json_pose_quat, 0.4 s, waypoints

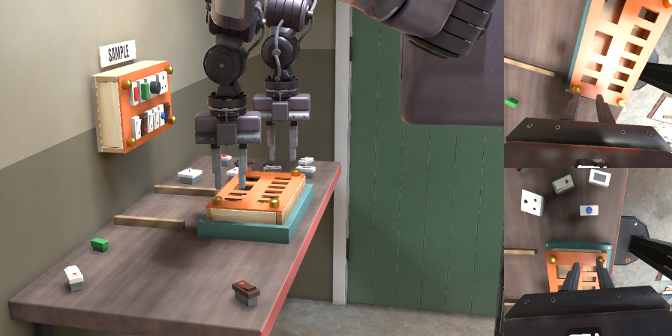R 371 -94 98, 0 0 -100, -99 -13 0, 30. L 422 101 99, 0 0 -100, -98 -22 0, 30. Base. Camera 98 1119 432, 26 -92 -28, -96 -26 -3
{"right": {"position": [0.371, -0.094, 0.098], "rotation": [0.001, 0.753, -0.659, -0.002], "gripper": 0.030}, "left": {"position": [0.422, 0.101, 0.099], "rotation": [0.000, 0.781, -0.624, 0.002], "gripper": 0.030}, "base": [0.000, 0.000, 0.000]}

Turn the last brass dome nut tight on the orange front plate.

{"right": {"position": [0.389, -0.094, 0.099], "rotation": [0.002, 0.966, -0.257, -0.002]}, "left": {"position": [0.404, 0.101, 0.098], "rotation": [0.000, 0.976, -0.219, 0.002]}}
